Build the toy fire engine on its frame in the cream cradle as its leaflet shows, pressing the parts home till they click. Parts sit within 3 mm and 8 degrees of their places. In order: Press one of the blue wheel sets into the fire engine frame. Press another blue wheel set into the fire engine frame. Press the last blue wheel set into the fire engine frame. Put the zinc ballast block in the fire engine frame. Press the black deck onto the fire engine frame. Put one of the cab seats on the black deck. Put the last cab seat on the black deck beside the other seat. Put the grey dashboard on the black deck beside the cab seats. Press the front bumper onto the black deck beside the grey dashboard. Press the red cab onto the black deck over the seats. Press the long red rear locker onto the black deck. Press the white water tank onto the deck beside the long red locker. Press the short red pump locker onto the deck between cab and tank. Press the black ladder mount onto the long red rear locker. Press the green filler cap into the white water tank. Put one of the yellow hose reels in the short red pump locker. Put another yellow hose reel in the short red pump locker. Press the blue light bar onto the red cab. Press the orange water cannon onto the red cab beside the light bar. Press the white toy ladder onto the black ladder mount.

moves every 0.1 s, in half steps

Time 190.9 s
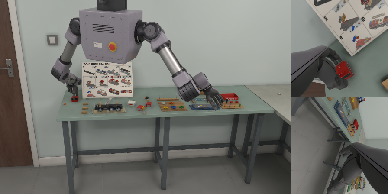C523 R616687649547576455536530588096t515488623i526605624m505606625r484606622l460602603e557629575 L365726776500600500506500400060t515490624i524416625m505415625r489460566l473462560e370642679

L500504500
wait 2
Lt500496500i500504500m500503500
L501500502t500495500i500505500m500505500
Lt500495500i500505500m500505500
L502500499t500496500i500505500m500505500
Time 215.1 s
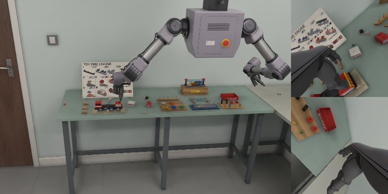C523 R726687759563576485486530594096t515488623i526605624m505606625r484606622l460602603e712629665 L462709740500600500502500400064t515493624i524414626m505414626r489460566l473462559e487630645

L574502591502528499500
L572512592502530499500
L561534576499526498500
L542554552499518498500
L525556528
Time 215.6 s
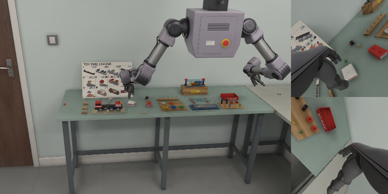C523 R726687759563576485487530594096t515488623i526605624m505606625r484606622l460602603e712630665 L479716761501600500479500402064t515493624i524414626m505413626r489460566l473462560e501644667

L509542510
L499526498501500502500
L498514499
L498506501
hold
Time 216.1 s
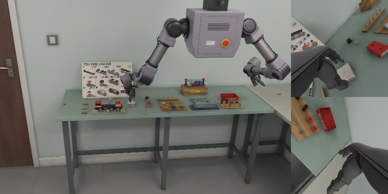C523 R726687759563576485486530594096t515488623i526605624m505606625r484606622l460602603e712629665 L480722762500600500477500403064t515493624i524414626m505413626r489460566l473462560e505645671

hold
hold
hold
L499514498
L499530498498500501500
L502534499
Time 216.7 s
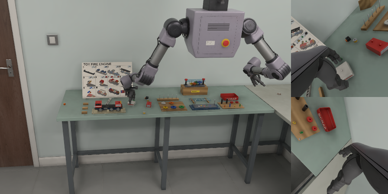C523 R726687759563576485486530594096t515488623i526605624m505606625r484606622l460602603e712629665 L479725762500600500478500403064t515493624i524414626m505413626r489460566l473462560e505645673

L500528500
L498518499
hold
hold
hold
Lt500496500i500503500m500504500
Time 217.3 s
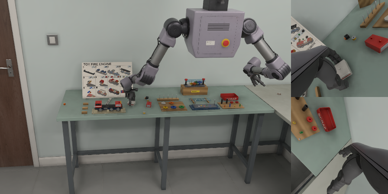C523 R726687759563576485486530594096t515488623i526605624m505606625r484606622l460602603e712629665 L479729762500600499478499403064t515493624i524414626m505413626r489460566l473462560e506646675

L502500501t500495500i500504500m500505500
Lt500495500i500504500m500505500
L501498502t500496500i500504500m500505500
Lt500496500i500505500m500505500
Lt500496500i500505500m500505500
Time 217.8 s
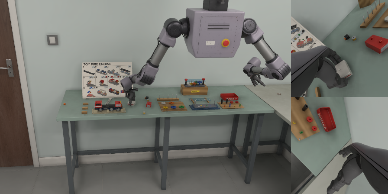C523 R726687759563576485486530594096t515488623i526605624m505606625r484606622l460602603e712629665 L480729762500600499478499403052t515487624i524419626m505421626r489460566l473462560e507646675

Lt500496500i500505500m500506500
Lt500501500i500505500m500501500
Li499505500
Lt500496500i500501500m500502499
Lt501489499i500502500m500505499r500500498l500500498
Lt501484498i500504499m500507498r500500497
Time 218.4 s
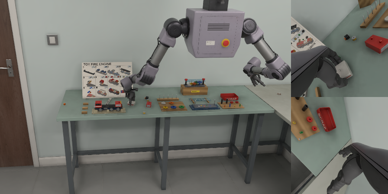C523 R726687759563576485486530594096t515488623i526605624m505606625r484606622l460602603e712629665 L480729762500600499478499403047t515486625i523424626m505424625r489460565l473462559e507646675

Li500505499l500500497
Lt501486498i499507499m500508498r500500497
Lr500500497l500500498
Ll500500498
Lm500508498r500500497l500500498
hold
